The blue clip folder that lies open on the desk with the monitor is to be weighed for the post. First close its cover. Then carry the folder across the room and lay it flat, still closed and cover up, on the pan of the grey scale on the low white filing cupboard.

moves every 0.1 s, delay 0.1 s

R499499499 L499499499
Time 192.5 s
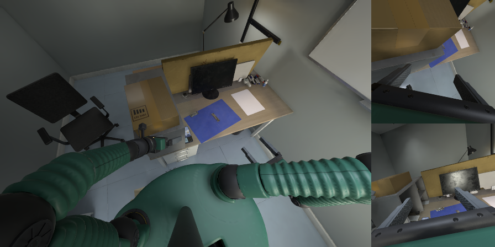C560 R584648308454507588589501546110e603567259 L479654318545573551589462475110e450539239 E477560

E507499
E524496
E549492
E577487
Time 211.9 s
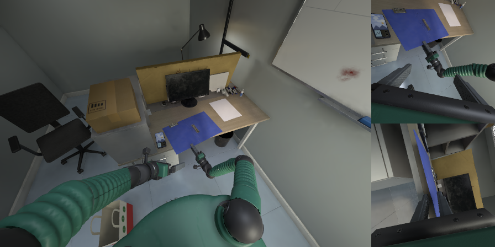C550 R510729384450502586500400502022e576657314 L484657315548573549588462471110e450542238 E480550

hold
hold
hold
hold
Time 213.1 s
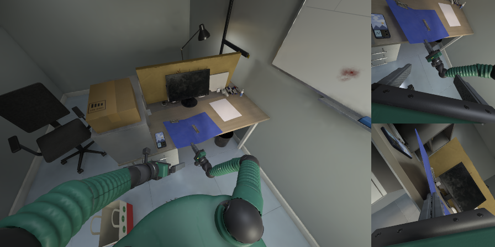C550 R511720384453500588535408519001e581654313 L484657315548573549588462471110e450542238 E480550

R508480501488502525500
R510481502488502525500
R511482502488502525500
R513484502488502525500
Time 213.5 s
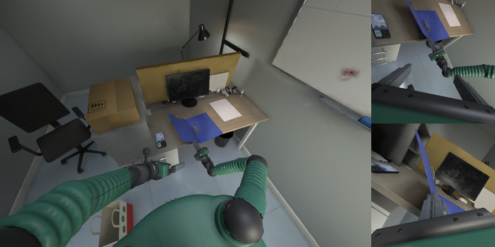C550 R515712385455500589566433533001e588649310 L484657315548573549588462471110e450542238 E480550

R514486503489502525500
R515487503489502525500
R516489503489502525500
R517491503489502525500
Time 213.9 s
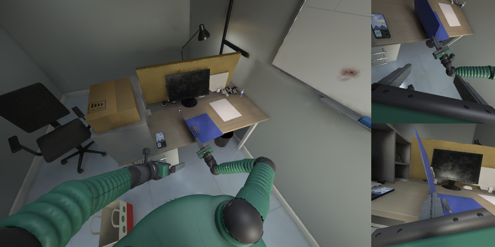C550 R521707387458500591586468540001e594647306 L484657315548573549588462471110e450542238 E480550

R517493503489502526500
R518495503489502526500
R518497503489503525500
R518500503490503525500
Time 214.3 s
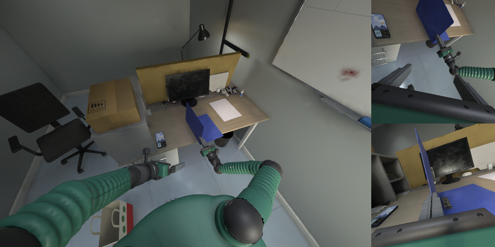C550 R529705389460500592591510540001e599645301 L484657315548573549588462471110e450542238 E480550

R518502502490503526500
R518503502490503526500
R517505501491502525500
R517507502491502525500
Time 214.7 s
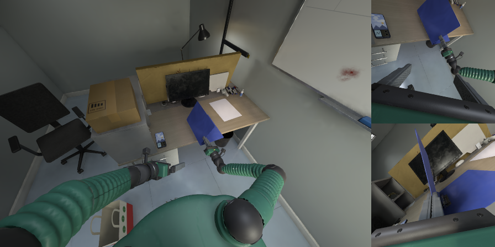C550 R536707390463500593581550532001e602647297 L484657315548573549588462471110e450542238 E480550

R515509502491502526500
R514511503490501526500
R513512504490501526500
R512513503491501526500
